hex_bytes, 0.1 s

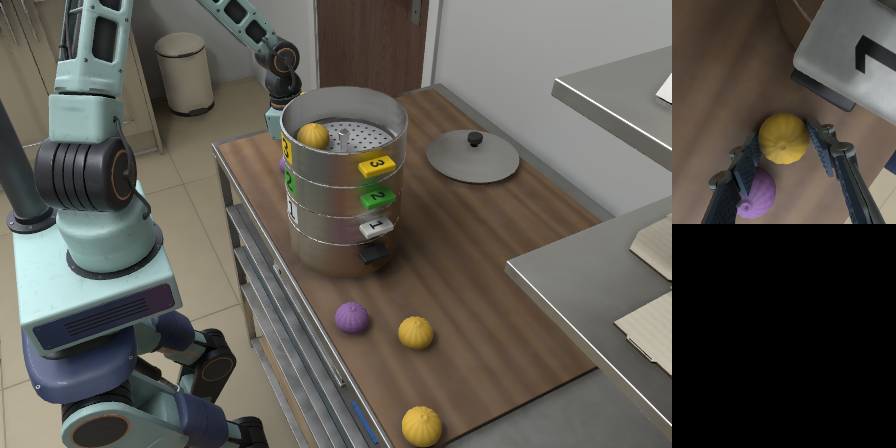R -79 751 991, 13 99 -4, -32 0 -95, 58. Base. Camera 789, -1 67 75, 100 1 0

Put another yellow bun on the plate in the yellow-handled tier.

8028007F4800800800A09800800800
